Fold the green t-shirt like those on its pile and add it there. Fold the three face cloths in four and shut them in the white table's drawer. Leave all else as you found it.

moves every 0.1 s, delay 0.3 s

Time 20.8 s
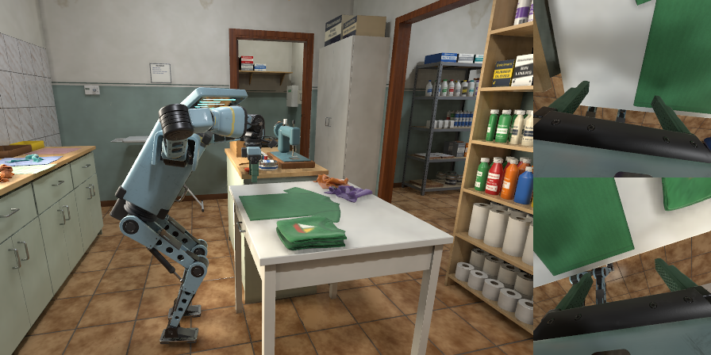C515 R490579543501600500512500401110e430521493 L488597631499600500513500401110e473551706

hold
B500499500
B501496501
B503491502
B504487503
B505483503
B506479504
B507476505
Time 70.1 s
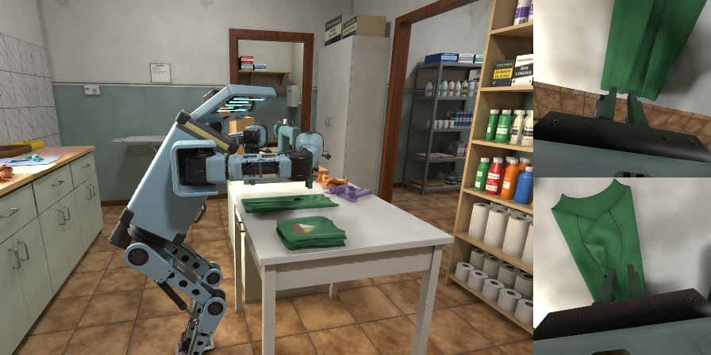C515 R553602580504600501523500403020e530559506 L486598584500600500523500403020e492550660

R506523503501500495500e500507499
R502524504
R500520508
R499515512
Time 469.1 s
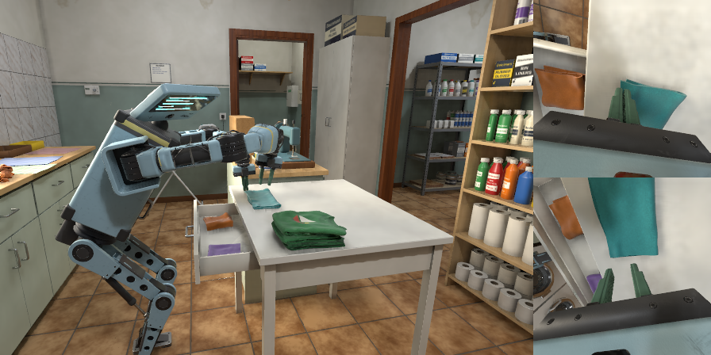C515 R501594571483598496596518520030e472543507 L475617624507600502597493522002e423551682

L498490501
L498489501
L498490501
L498490502
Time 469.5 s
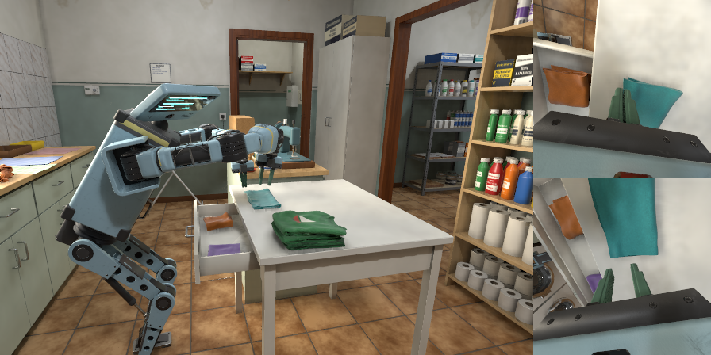C515 R501594571483598496596518520030e472543507 L474612624507600502597493522002e422549683

L498490502
L498490502
L499491501
L500493501
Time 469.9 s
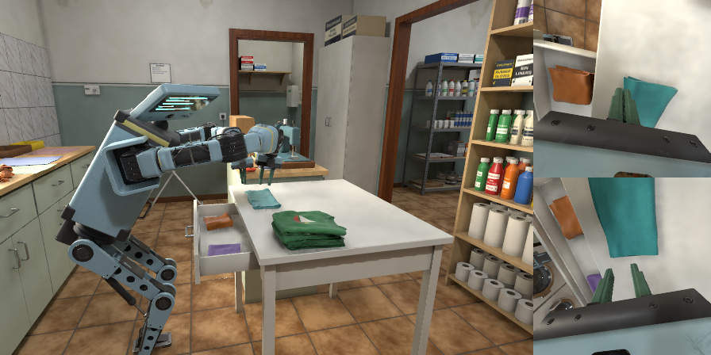C515 R501594571483598496596518520030e472543507 L473608625507600502597493522002e421547684

hold
hold
hold
R500500501500503499540 L498498503500501500538
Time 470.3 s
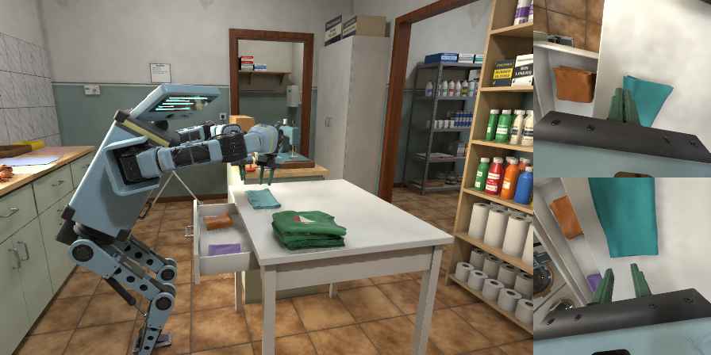C515 R501594571483598496596518520030e472543507 L472604625507600502597493522002e420546684

R499500502500507497500 L495495506500503500500
R499500504500511496500 L492491509501505499500
R499501505500514495500 L491489510501506499500
R499501506500515495500 L491489511501506499500
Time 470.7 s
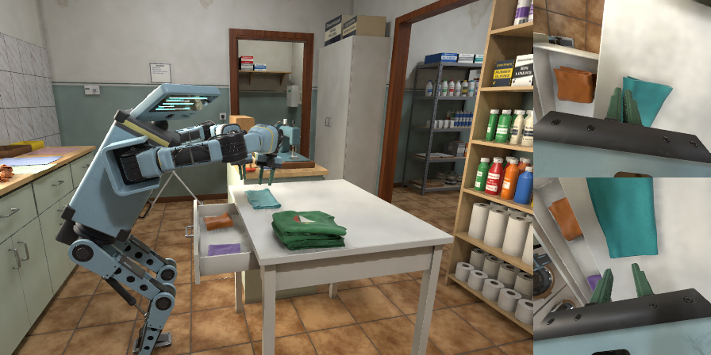C515 R501594572485599496598516516048e472543507 L471603626507600502598493520020e419546686

R499501506500515495500 L490490511501506499500e488492509
R499501507500515495500 L491490511500506499500
R499501507500515495500 L491490511500506500500
R499502508501514494500e499495500 L491491511501506500500
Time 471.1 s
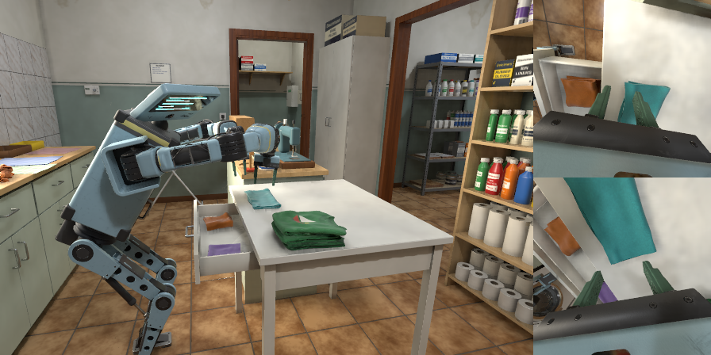C515 R501595575492600499599508494070e472542506 L467599631509600503599491511040e414543690

R499503507500515495500e499494503 L491492511501506499500
R499502508500515497500e499497504 L492492510501506499500
R499503510501515498500e499497505 L492493510502507499500
R498504510502515498500e500498506 L492493511502507499500
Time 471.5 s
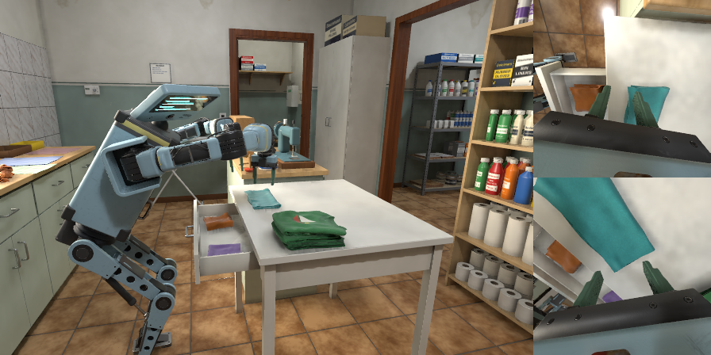C515 R500596578500600500596500471070e472540506 L463594636510599502599490502040e408541694

R498504511501515498500 L492493511501507499500
R498506512501516498500 L492493510501507499500
R499506512501516498500 L492494510501507499500
R499506512501515498500 L493494510501507499500
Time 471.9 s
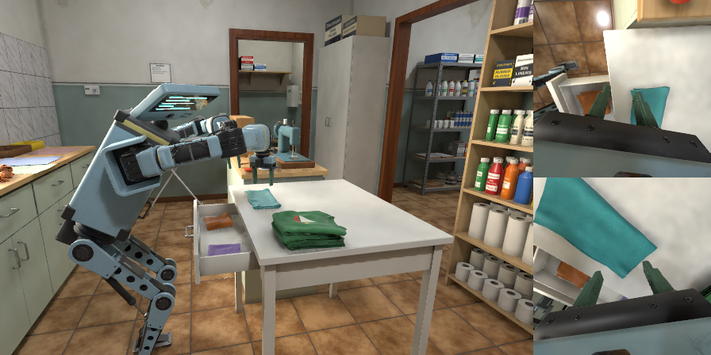C515 R500597582503600501586498449070e471540509 L460591641512599503599488491040e403541698

R499507511502515498500 L493495509502507499500
R498508511502516498500 L493495508502507499500
R498508511501516498500 L494496508501507499500
R498508511501515498500 L495497507501506500500
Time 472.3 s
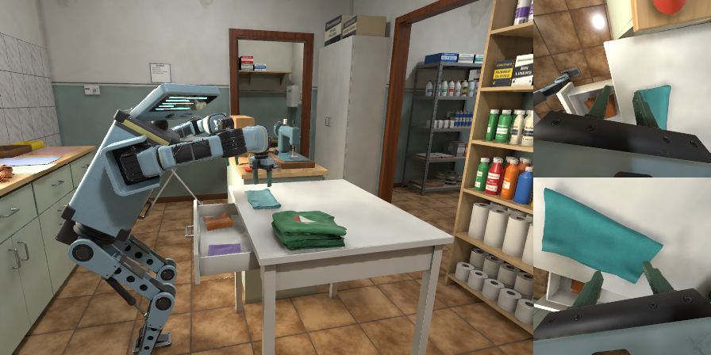C515 R499600588507600502571497430070e471541513 L457589645514599504597487480040e398541701

R498509510502515498500e499500508 L496497507501504500500
R499511509503516499500e499499508 L496497506501504500500
R498511510503516499500e500504509 L495497506501504500500
R498512510502515499500e500506509 L496498505501504499500
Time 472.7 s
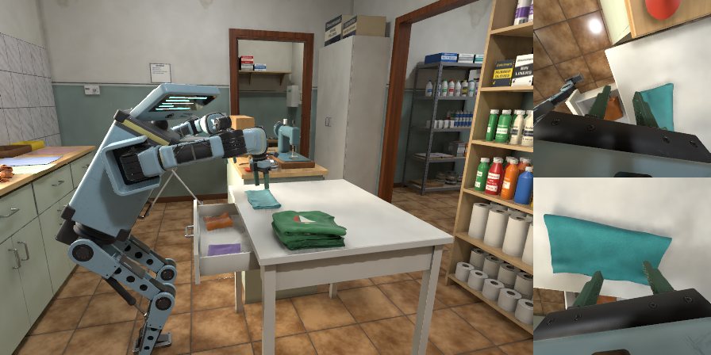C515 R498604592510599502552496415070e471541518 L454587648516599504595486471040e394541703

R498513509502514499500e500506508 L497499505501504500500
R499510508502512498500e499502506 L498499504501504500500
R499508505501509499500 L498499502
R499504502 L499499501500501500500
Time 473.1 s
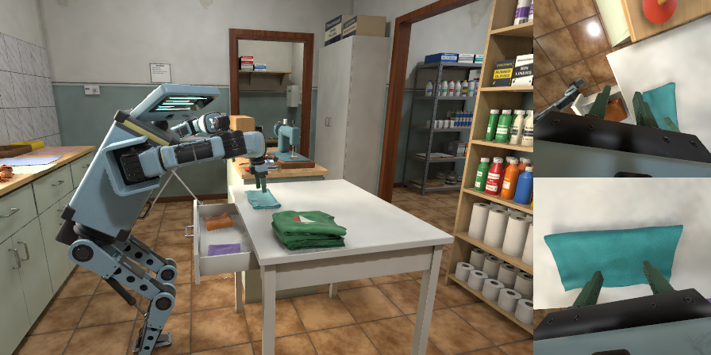C515 R498609597512599503531499405070e471543521 L453586651516599504593486465040e391542704

R500501501500501500500 L500500500
hold
R500500500
hold
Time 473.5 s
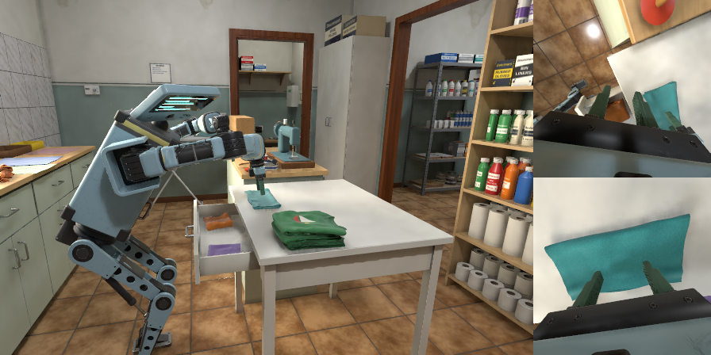C515 R497611598514599503522500403070e471544523 L452586652517599504592486462040e390542705

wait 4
R500503500
R500506500
R500509500
R500511500
R501512501
